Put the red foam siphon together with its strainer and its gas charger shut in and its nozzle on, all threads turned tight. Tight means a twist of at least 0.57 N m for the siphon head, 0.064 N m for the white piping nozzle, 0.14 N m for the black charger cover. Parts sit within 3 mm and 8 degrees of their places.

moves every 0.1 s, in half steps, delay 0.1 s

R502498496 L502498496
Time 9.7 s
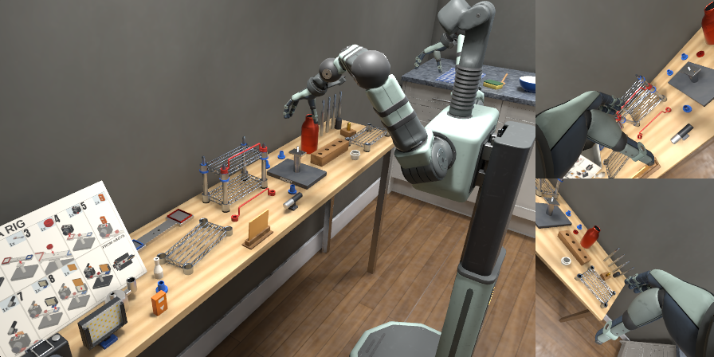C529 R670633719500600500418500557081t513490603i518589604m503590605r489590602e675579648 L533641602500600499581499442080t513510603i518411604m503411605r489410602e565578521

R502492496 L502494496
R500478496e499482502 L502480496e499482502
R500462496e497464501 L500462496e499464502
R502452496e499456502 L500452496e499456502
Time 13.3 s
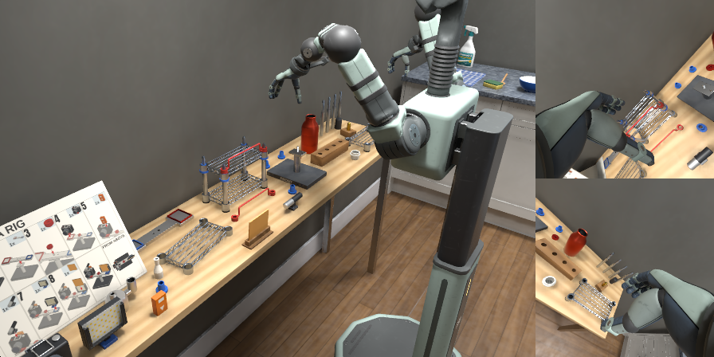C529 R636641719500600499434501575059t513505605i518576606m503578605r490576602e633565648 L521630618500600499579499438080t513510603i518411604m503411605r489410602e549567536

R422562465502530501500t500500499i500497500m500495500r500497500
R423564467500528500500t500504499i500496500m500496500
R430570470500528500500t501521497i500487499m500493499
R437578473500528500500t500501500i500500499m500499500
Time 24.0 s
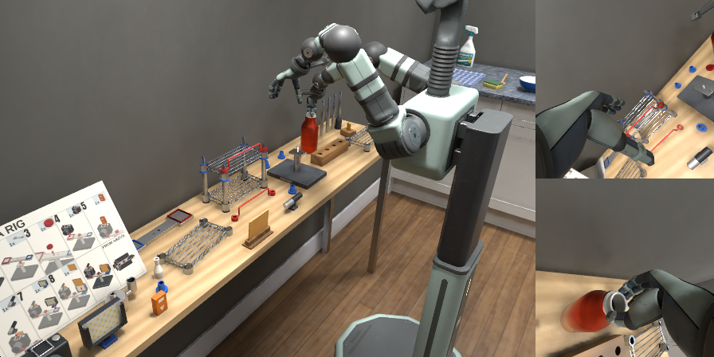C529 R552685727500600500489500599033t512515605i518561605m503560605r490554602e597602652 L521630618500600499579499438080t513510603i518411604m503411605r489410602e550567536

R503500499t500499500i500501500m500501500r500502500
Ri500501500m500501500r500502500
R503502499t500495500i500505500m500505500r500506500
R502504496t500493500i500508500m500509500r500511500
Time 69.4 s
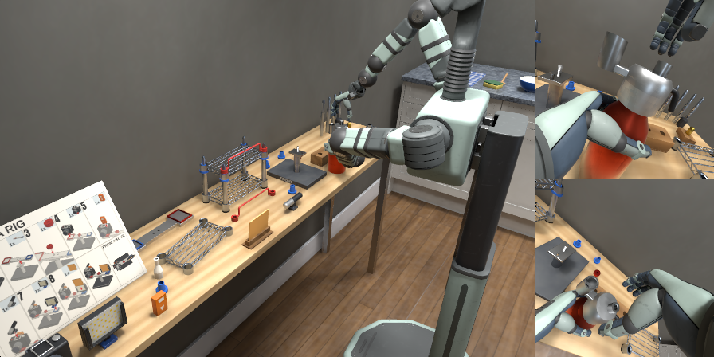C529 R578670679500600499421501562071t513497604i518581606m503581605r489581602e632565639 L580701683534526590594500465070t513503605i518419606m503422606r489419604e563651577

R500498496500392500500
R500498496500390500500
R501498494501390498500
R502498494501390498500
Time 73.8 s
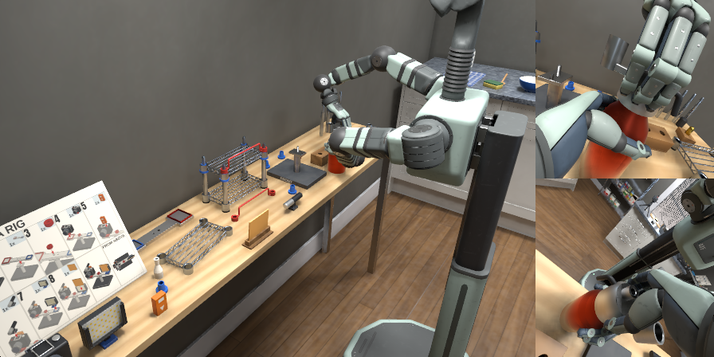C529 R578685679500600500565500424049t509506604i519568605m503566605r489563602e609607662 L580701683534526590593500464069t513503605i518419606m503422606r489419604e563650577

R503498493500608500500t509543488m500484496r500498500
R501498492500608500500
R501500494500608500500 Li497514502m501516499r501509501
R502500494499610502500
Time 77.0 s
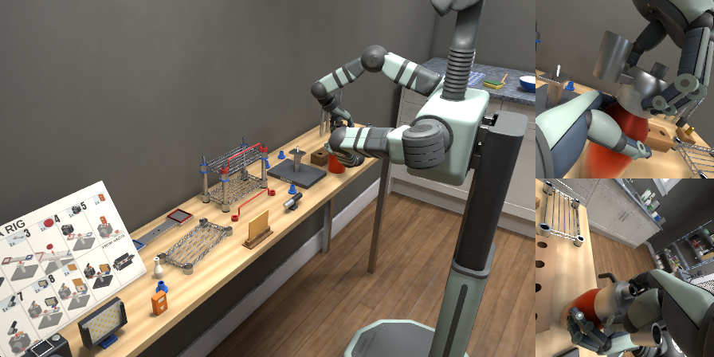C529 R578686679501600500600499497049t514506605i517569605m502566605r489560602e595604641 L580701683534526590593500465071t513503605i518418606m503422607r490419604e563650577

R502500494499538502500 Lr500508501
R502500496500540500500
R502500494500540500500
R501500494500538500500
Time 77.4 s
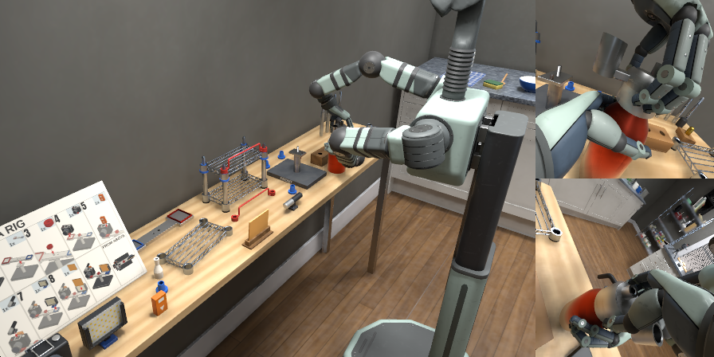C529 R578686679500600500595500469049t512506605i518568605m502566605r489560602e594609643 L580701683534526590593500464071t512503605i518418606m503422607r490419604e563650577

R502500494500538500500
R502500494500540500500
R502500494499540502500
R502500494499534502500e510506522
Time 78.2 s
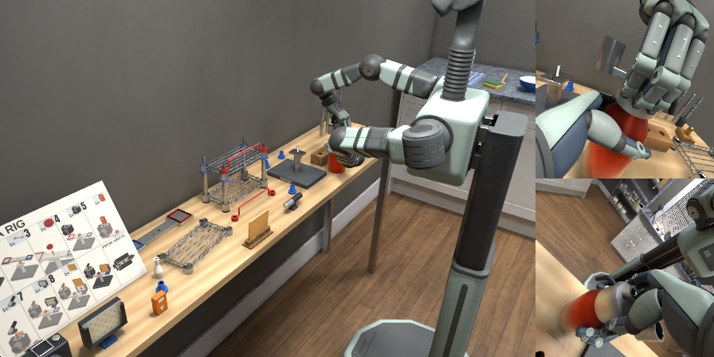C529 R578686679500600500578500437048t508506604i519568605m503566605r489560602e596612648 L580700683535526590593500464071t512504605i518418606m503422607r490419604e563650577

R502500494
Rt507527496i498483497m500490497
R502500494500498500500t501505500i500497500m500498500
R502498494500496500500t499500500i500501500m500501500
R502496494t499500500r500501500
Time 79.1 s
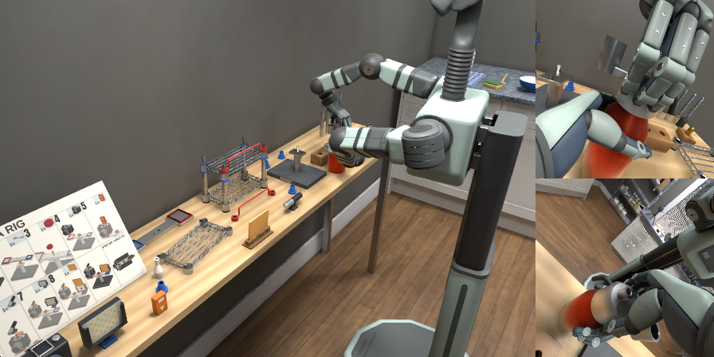C529 R578683679500600500579500438054t508502604i519570606m503568605r489562602e596608647 L580701683534526590594500465071t513503605i518418606m503422607r489419604e563650577

R504438495t504495500i499510500m500510500r500515500
R502444494t504495501i499510500m500510500r500515500
R502460496500492500500t503498501i499505500
R501480498500468500500i500501500
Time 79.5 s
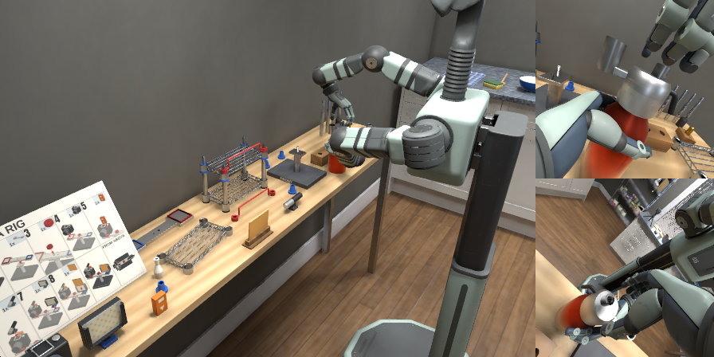C529 R578672679500600500579500439071t511497604i518581606m503579606r489578602e597601643 L580701683534526590594500465071t513503605i518418606m503422607r489419604e564651577

R501494498500442500500t501501500
R501500498501420498500i500499500
R501498498503408499500t500501500
R501498498502402501500
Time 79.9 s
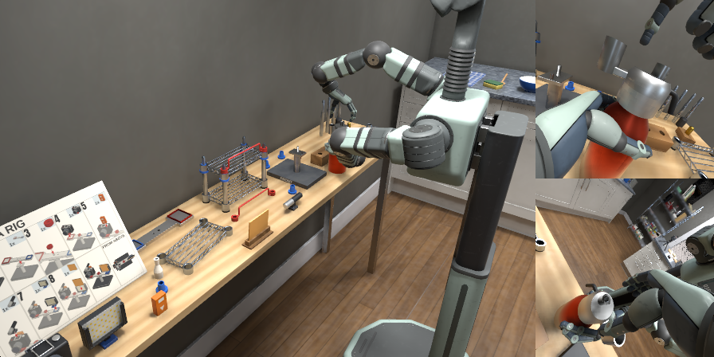C529 R578670679501600500598499481071t512498605i518581606m503581606r489581602e596594634 L580701683534526590594500465071t514503605i518418606m503422607r489420604e564651578

R500498500500402500500
R502498501501402498500
R500498500503402499500 Lt499465500r501507501
R498498499502402501500e535448465
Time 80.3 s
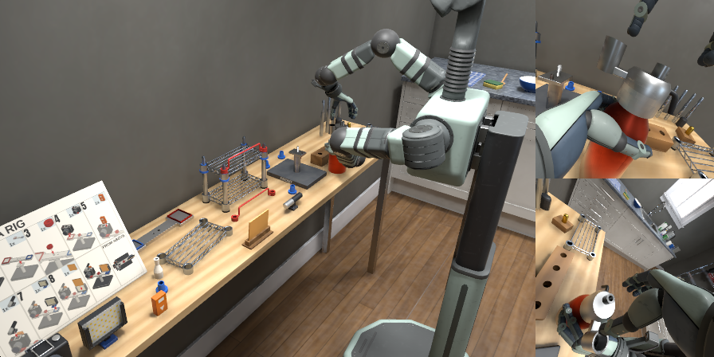C529 R578670680501600499590500544070t512498605i518580606m503581606r489581602e601585629 L580701683534526590594500465071t514503605i518418606m503422607r489420604e564651578

R498498499502402501500
R498498499502402501500
R498498499500402500500
R498498499501402498500
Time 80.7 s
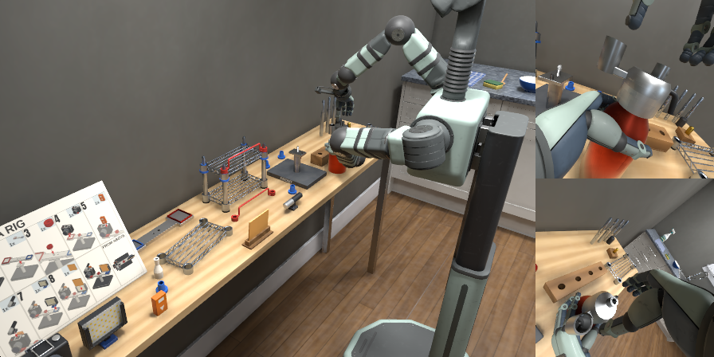C529 R578670679500600500538500593070t512498605i518580606m503581606r489581602e609574622 L580701683534526590594500465071t514503605i518418606m503422607r490419604e564651578

R498498499502402501500
R499500497500402500500
R499498497500408500500 Lt498465500i499515502r500506500
R500498500502422501500
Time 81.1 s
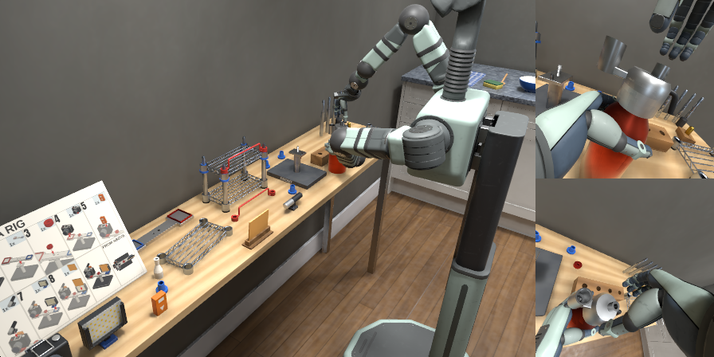C529 R577670679501600499459501591070t512498605i518580606m503581606r489581602e623566630 L580701683534526590594500465071t514503605i518418606m503422607r490419604e564651578

R500506500502444501500
R499524497501472498500 Lr501508501
R500542496
R498558495500498500500
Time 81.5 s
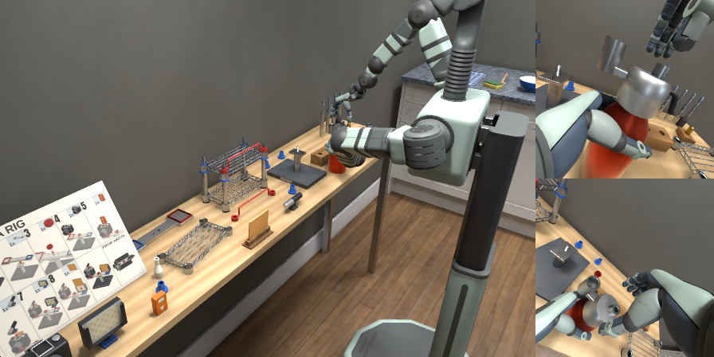C529 R577674679500600500431500572070t512498605i518580606m503581606r489581602e626567638 L580701683534526590594500465070t513503605i518418606m503422607r489419604e563651577

R499562497t500502500i500499500m500498500r500497500
R501550498t500504500i500497500m500495500r500495500
R501530498i500497500r500495500
R501512498t500503500i500497500m500495500r500495500
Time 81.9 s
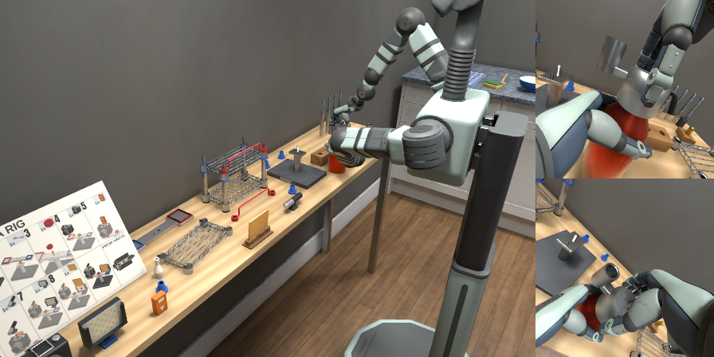C529 R577684679500600500431500572067t513500605i518579606m503579606r489578602e621573643 L580701683534526590594500465071t513504605i518418606m503422607r490419604e563651577

Rt500503500i500497500m500495500r500495500
Rt500503500i500497500m500495500r500495500
Rt500503500i500497500m500495500r500495500
Rt500503500i500497500m500500499r500495500
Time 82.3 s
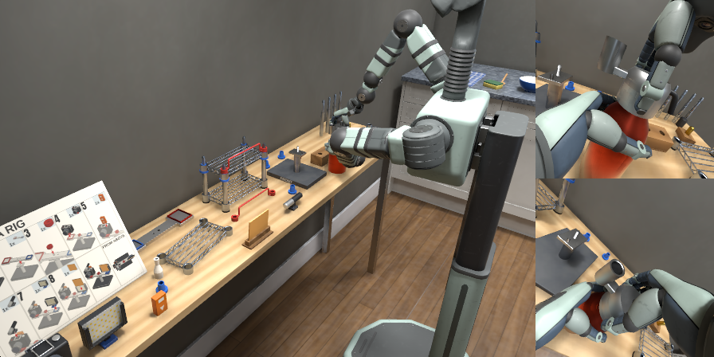C529 R577686679500600500431500572057t513504605i518575606m503573606r489571602e620574644 L580701683534526590594500465070t513503605i518418606m503422607r490419604e564651577

Rt500503500i500497500r500495500
Rt500499500i500497500r500495500 Lt497465500m501515498r500507500
Ri500497500r500499500
Ri500496500m500500501
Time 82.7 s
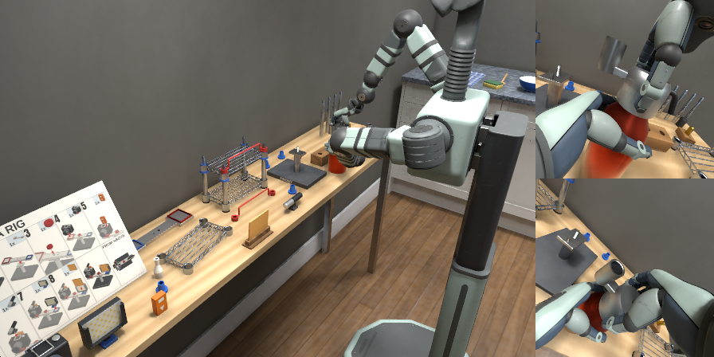C529 R577686679500600500431500572055t513504605i518571606m503573605r489567602e620574644 L580701683534526590594500465071t513504605i518418606m503422607r489419604e564651577

hold
Rt500503500i500499500m500499500
Rt501521498i499490499m500494499r500497500
R502498496500512500500t502536493i499481497m500489498r500495499
R502498496500528500500t503541489i499476495m500487498r501493499 Lr501508501
R501498498502536501500t503539489
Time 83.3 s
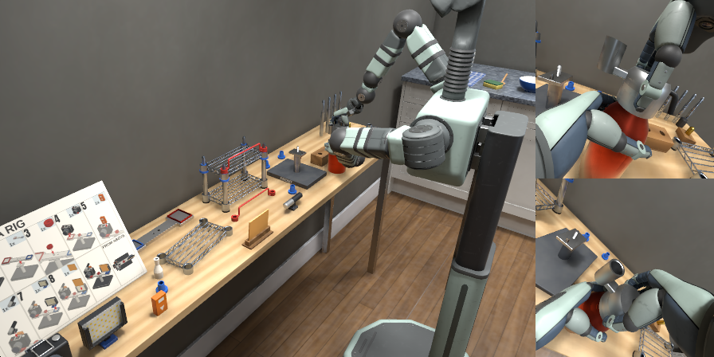C529 R577686679500600500433500574050t513508605i518570606m503572605r489567602e619574643 L580701683534526590594500465071t513503605i518418606m504422607r489419604e563651577

R503498499502538501500t506541487i499474494m500484497r501493499
R504498500500540500500t508542486
R504498500500540500500t510542486
R504498500500532500500
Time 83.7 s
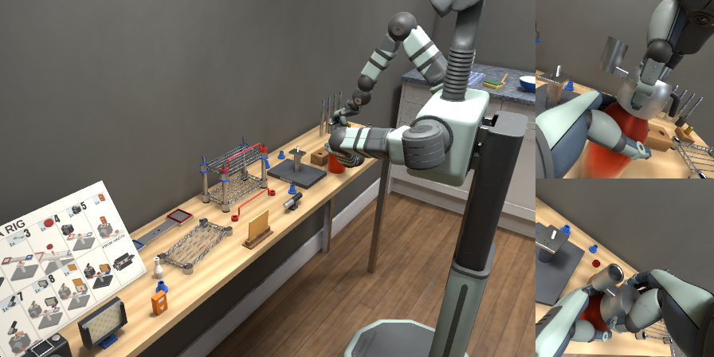C529 R577686679500600500458500591048t506509604i520567605m504571605r489568602e612575635 L580700683535526590593500464071t512504605i518419606m504422607r490419604e563650577

R504498500500522500500t514542486m500484497
R504500500501518498500 Lt501465500r500507501
R505500498501516498500
R505500498500516500500t516542486
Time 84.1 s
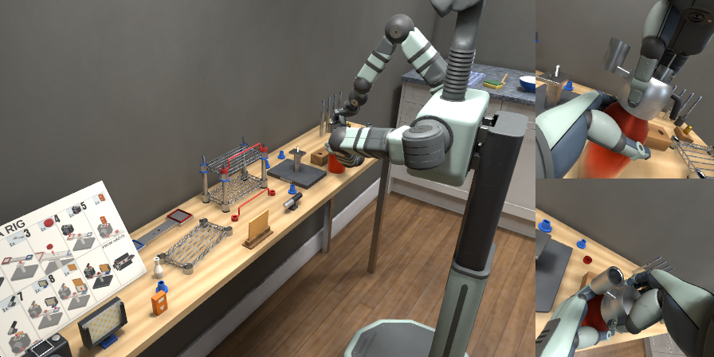C529 R577686679500600501471499596047t506509604i521566605m504571605r489568602e610576633 L580700683536526590593500463070t511504605i519419606m504422607r490419604e563650577

R504500500498516499500
R501498498500496500500t517542486i496477494 L501498498500500500500
Lt503465500
hold
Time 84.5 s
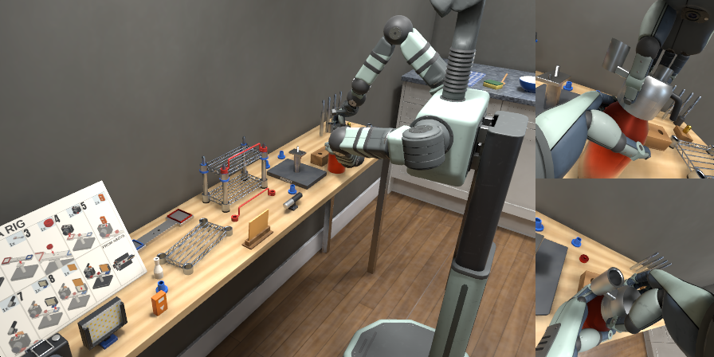C529 R577686679499600501471499596047t510509605i520566605m504571605r489567602e610576633 L580700683537526589592500461070t511503605i518419606m504422607r490419604e563650577

R503498497
hold
R502498496500506500500
R502498496500512500500t513542485r501492499
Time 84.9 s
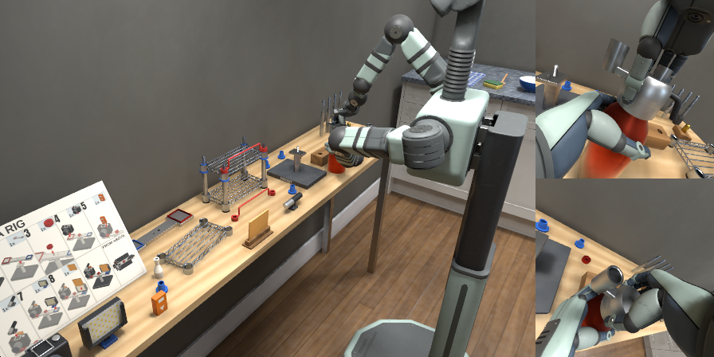C529 R577686679499600500471499596047t512509605i520566605m504571605r489567602e610576633 L580700683537526589592500461070t511503605i518419606m504422607r489419604e563650577

R501498498500516500500 Lt504465500m500516498
R501498498500516500500
R503498497502516501500
R502498496500500500500 L502498496500500500500t505465500i498515502m500515498
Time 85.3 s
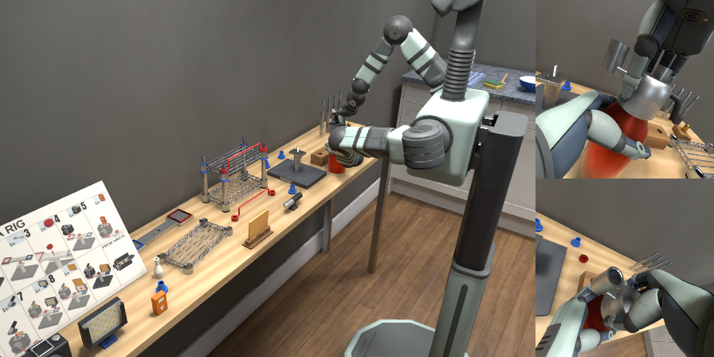C529 R577686680499600500478500598047t513509605i520566605m504571605r489568602e609577632 L580700683538526589592500461070t512503605i518419606m504422607r489419604e563650577

hold
hold
hold
hold
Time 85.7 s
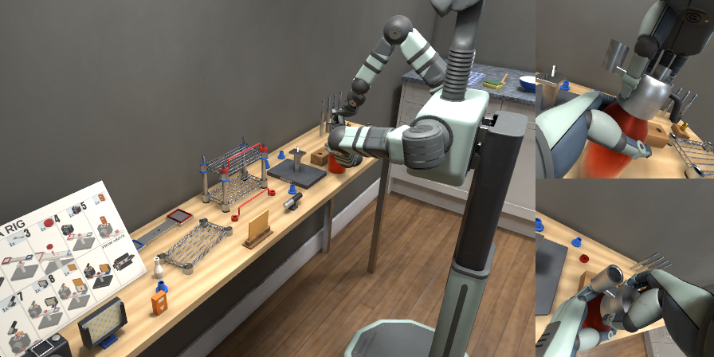C529 R577686679500600500476500597047t515509605i519566605m504571605r489567602e609576632 L580700682539526588591500459070t513503605i518418606m503422607r489420604e562649577

R501496498t509539488i497478494m500486497r501493499 L501496498t503469500i498514502m500514498r500506500
R501494498t504518497i498490498m500494499r500497500 L501494498t501486502i499506502m500506500r500502500
Rt500499500i501500500m500500501r500501500 Lt500501500i501500500m501500500r500499500
R502486496i500501500m500501500 L501492498i501499500m500499500
R502460496i500501500 L502492496t500500501m500499500r500499500
R501436494t500501500m500501499r500501500 L502494496t500499501i500499500m500499500
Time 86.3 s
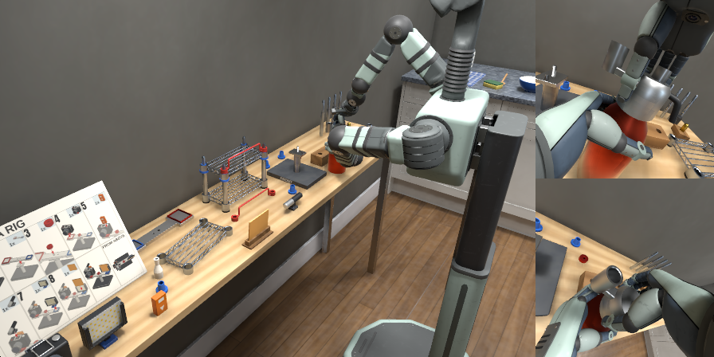C529 R577685680500600500476500597051t515506605i520568605m504572606r489568602e610576632 L580700683539526589592499460074t513506604i518416606m503421607r489418604e562649577

R493426491t500499500i500501500m500502500r500502500 L502494496t501500500m500498500r500499500
R479432487t500496499i500505500m500505500r500506500 L501494492t501503499i499500500m500494500r500498500
R444458478t499493499i499508500m500508500r501508500 L490494467t500504499i499498500m500490499r501495499
R412488467t498493500i499510500m500510500r501510500 L477492440i499497499m501491498r501494499
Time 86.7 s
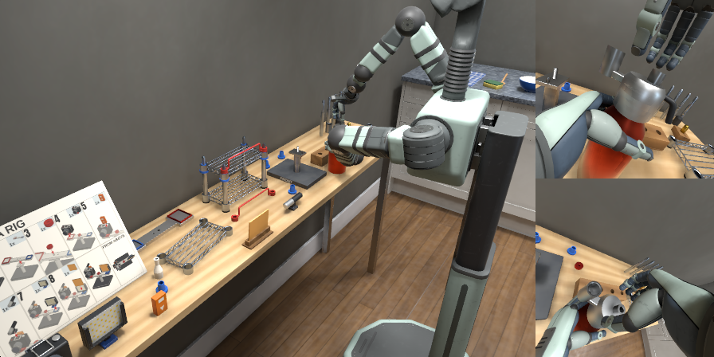C529 R575671679499600500477500597054t515505604i520570605m503574605r489570602e617569627 L580699682538526589592500461078t514507604i518414605m503418607r489416604e562648577

R394504457501496498500t498494500i498509500m500509500r501509500 L468486426i500496498m501496498r501495499
R391506456501494498500t498504501i499497500m500497500r500497500e448544495 L468476426i500497499m500500499
R396506458500492500500t499510500i499490500m500490500r500491500e451548503 L481448446r500499499
R403506461499492502500t500513500i500489500m500489500r500489500e452552506 L493418471
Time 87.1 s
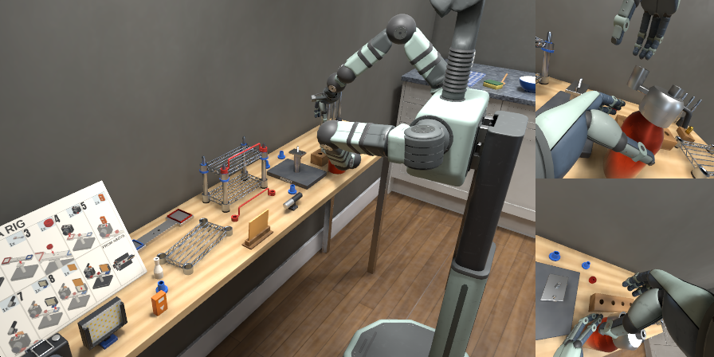C529 R550671670501600500474500597065t513501605i518577606m503581605r490577603e605577623 L573695667538526589592499461080t513510603i517412605m503410605r490410603e550638569

R415506466499492502500t500511500i500491500m500490500r500490500e455554503 L500398489
R431506473499492502500t500504500i500496500m500490500r500496500e463550506 L503396497
R459502483t500503500i500496500m500495500r500496500e478532506 L503404499
R488500493502498501500t500499500i500499500m500500499e490514504 L501420498
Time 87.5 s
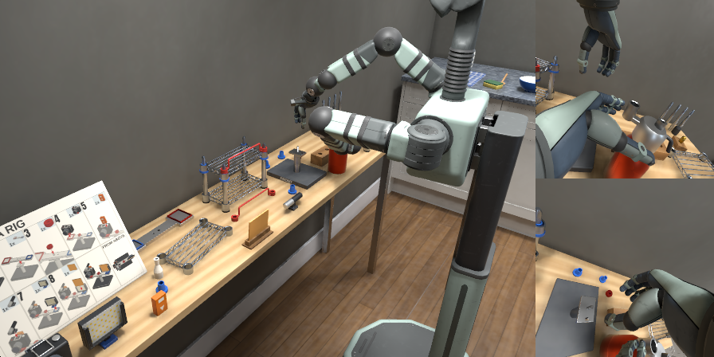C529 R533673665500600500469500595043t513512605i518567606m504568606r490567603e599586623 L573674665538526589592500461080t513511603i517411604m503410605r490410602e544625562

Rt500510499i500493499m500498499 L503452499
Rt499500500i500499500m500498500
Rt500505499i500497499m500498500
Rt500497500i500502500m500499500
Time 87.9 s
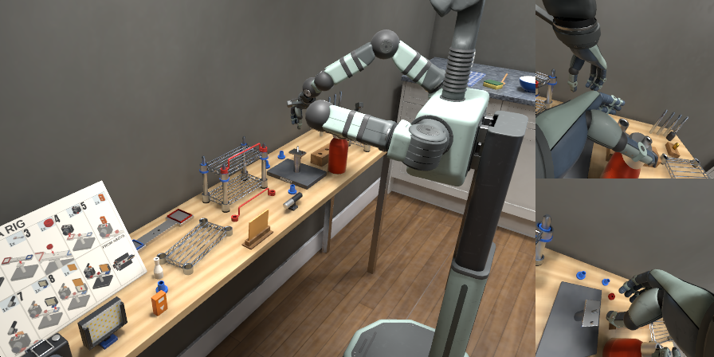C529 R532673664500600501468500595036t513516604i518563605m504566605r490565603e598586623 L573666665538526589592500461080t513511603i517411604m503410605r490410602e543622561

Ri500502500m500499500 L501500498
hold
R502498501 L503500499
hold
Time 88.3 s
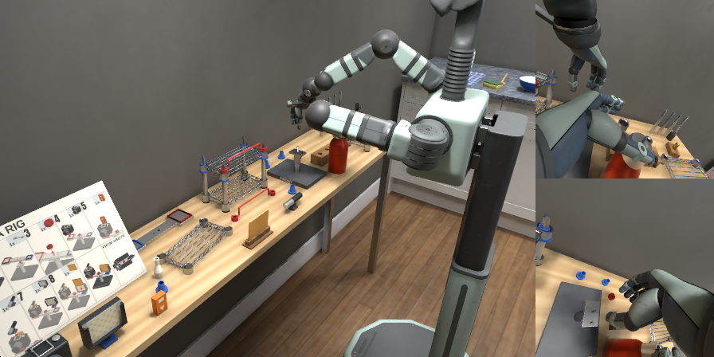C529 R532673664500600501468499595038t513514604i518564605m504565605r490565603e598586624 L573666665538526589592500461080t513511603i517411604m503410605r490410602e543623561

R504498502
hold
hold
hold
B502501503
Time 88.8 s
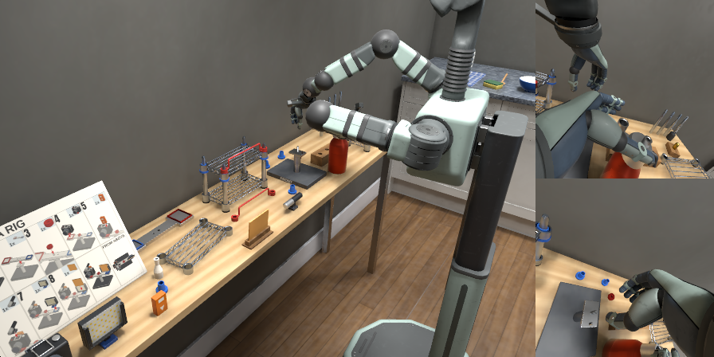C529 R532673665500600500468500595038t513514604i518565605m504565605r490565603e598586624 L573666665538526589592500461080t513511603i517411604m503410605r490410602e543623561

B506506511
B513512522
B519519534
B526526546
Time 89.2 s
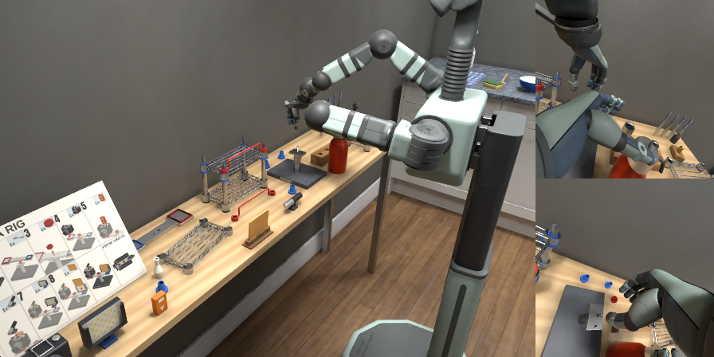C529 R527672661499600500465500594038t513514604i518565605m504565605r490565603e593586622 L568666663535527590593500464080t513511603i517411604m503411605r490410602e539623557

B531532556
B535536564
B538539570
L507496499 B540542575
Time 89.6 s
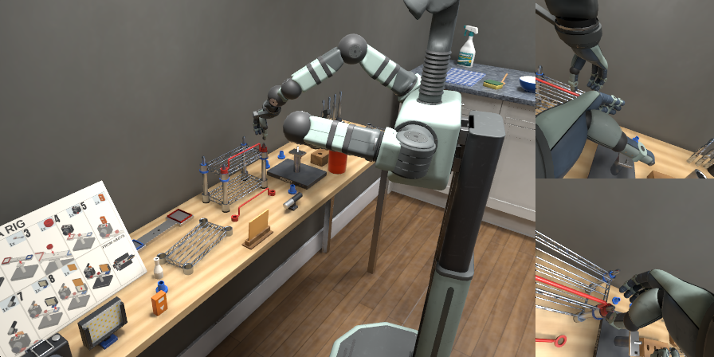C529 R493673635500600500451500587038t513514604i518565605m504565605r490565603e566587607 L532666643520526594598500479080t513511603i517411604m503411605r490410602e523623534

B541544578
B542545579
B542544577
B540542574
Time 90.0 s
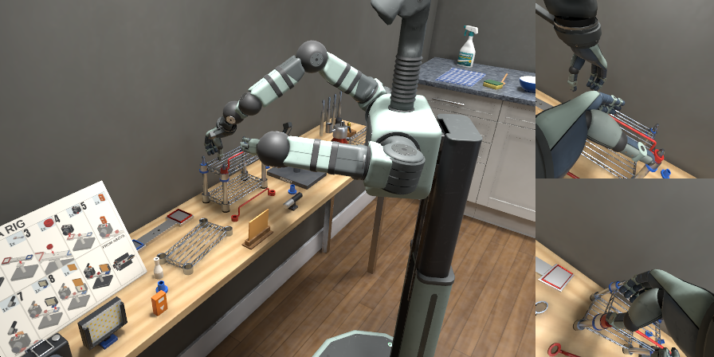C529 R451673584500600500430500572038t513514604i518565605m504565605r490565603e525586571 L487666602496526596600500505080t513511603i517411604m503411605r490410602e504623490

B537540570
B534536563
B530530554
B525524545
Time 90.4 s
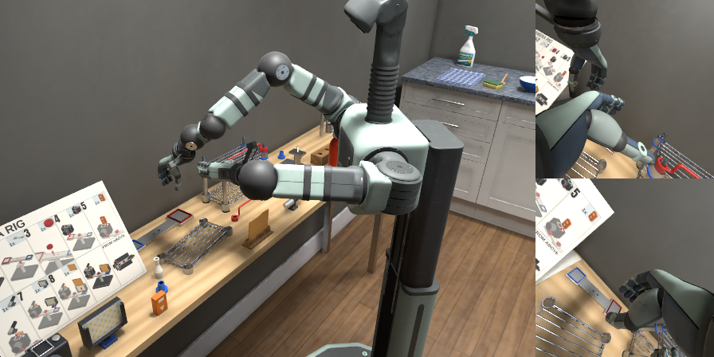C529 R428673536500600501417499556038t513514604i518565605m504565605r490565603e504586541 L460666561476526594597500525080t513511603i517411604m503411605r490410602e499623457

B519519535
B512512523
B505505510
hold
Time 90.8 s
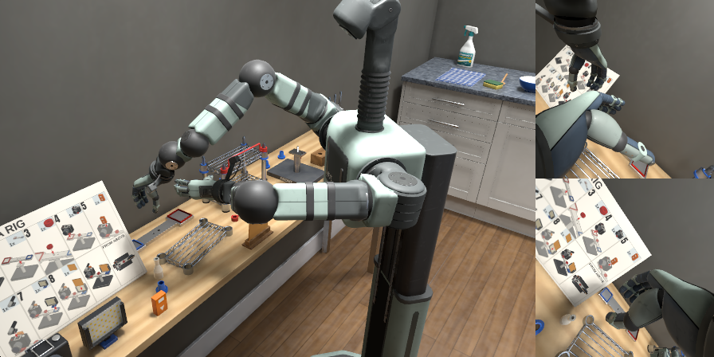C529 R421673514500600501413499549038t513514604i518565605m504565605r490565603e498586530 L450666542468526591594500533080t513511603i517411604m503411605r490410602e499623446

hold
hold
hold
hold
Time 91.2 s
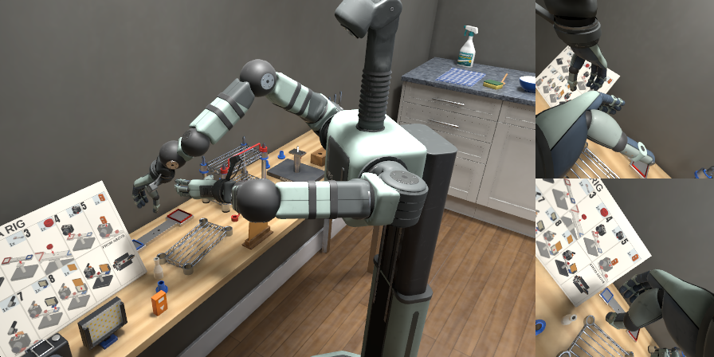C529 R422672516499600500413499549038t513514604i518565605m504565605r490565603e498586529 L451666543468526591594500533080t513511603i517411604m503411605r490410602e499623445

hold
hold
hold
hold
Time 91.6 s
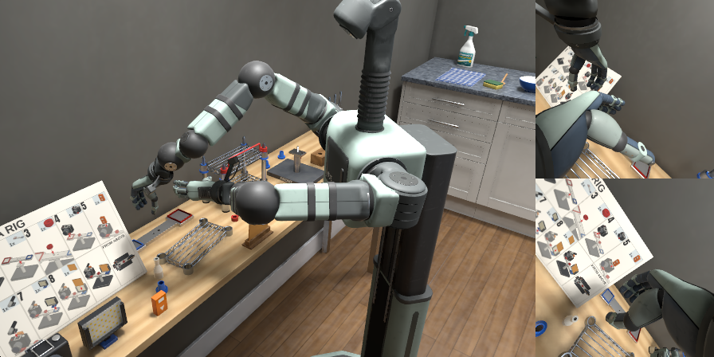C529 R421673514500600500412500548038t513514604i518565605m504565605r490565603e498586529 L450666542468526591594500533080t513511603i517411604m503411605r490410602e499623445

L509498469494500498500
L515498435489500495500
L519496408483500493500
L522494396480500491500
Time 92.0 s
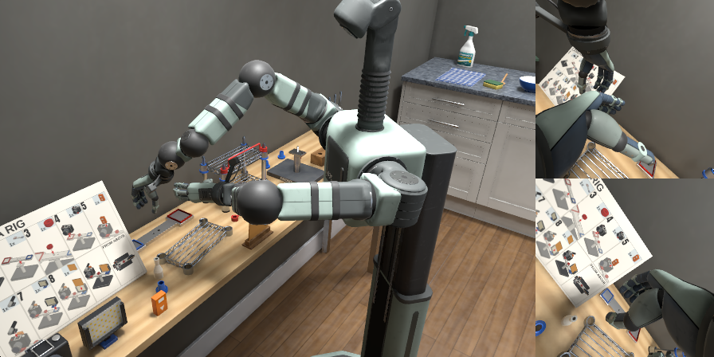C529 R421673515500600500413500548038t513514604i518565605m504565605r490565603e497586529 L452666536468530590594500534080t513511603i517411604m503411605r490410602e500620439

L525494391477500492500
L526496394475500492500
L525496395476500490500
R503504503 L523496395476500490500
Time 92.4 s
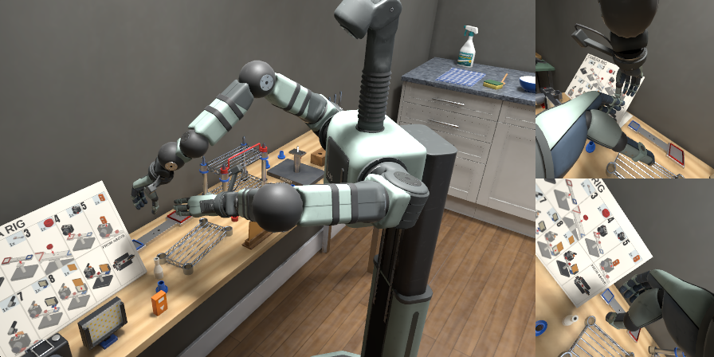C529 R421672514500600500412499548038t513514604i518565605m504565605r490565603e498586529 L456666510471548582594500534080t513511603i517411604m503411605r490410602e512608418

R504528500 L523496395476500490500e566470430
R505554498 L523496395478500491500e571478435
R508574497e470550494 L523498395478500491500e573480442
R508584497500502500500e465560496 L522496396475500492500
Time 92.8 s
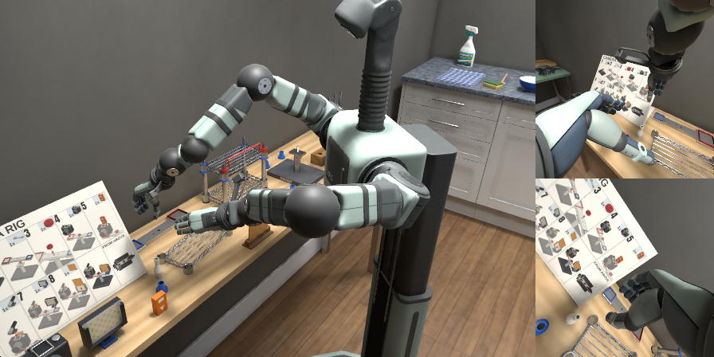C529 R422678514500600500413500548038t513514604i518565605m504565605r490565603e496589528 L460666490474562574594499534080t513511603i517411604m503411605r490410602e523603406

R507588499 L522496396475500492500
R509586499 L522498396476500490500
R509574499 L524498397478500491500
R507556499 L524496397477500492500
